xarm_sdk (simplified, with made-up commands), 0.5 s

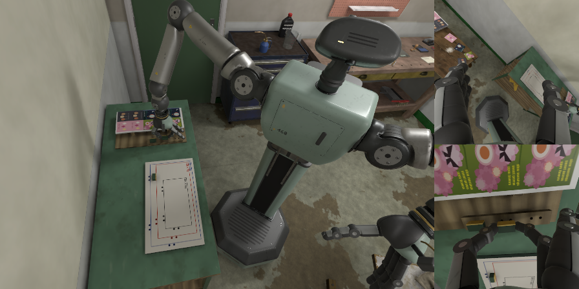R 171 -576 894, -1 1 -100, -69 72 1, 25, tips 0 -22 144, 23 93 137, 0 20 146, -23 93 137. L 448 226 1311, 57 -37 -73, -14 -92 36, 126, tips 0 76 145, 23 -74 147, 0 -74 147, -23 -74 147. Base. Camera 739 -5 1848, -56 -27 -78, -53 84 10
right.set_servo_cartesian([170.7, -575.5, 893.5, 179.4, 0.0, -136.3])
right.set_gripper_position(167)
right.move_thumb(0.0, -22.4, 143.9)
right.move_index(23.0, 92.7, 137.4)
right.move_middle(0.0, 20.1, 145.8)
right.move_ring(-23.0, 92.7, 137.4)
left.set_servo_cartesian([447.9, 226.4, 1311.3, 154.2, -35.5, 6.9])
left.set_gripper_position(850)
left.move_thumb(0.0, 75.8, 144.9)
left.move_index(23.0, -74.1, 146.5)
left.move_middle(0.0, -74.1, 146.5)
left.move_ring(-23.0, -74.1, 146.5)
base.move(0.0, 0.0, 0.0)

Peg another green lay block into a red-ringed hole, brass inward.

right.set_servo_cartesian([204.2, -551.7, 932.4, 179.5, 0.0, -145.1])
right.set_gripper_position(68)
right.move_thumb(0.0, 8.8, 127.8)
right.move_index(23.0, 89.1, 140.4)
right.move_middle(0.0, -25.5, 116.2)
right.move_ring(-23.0, 89.1, 140.3)
left.set_servo_cartesian([447.2, 227.2, 1311.4, 154.1, -35.5, 6.9])
base.move(0.0, -0.1, 0.0)
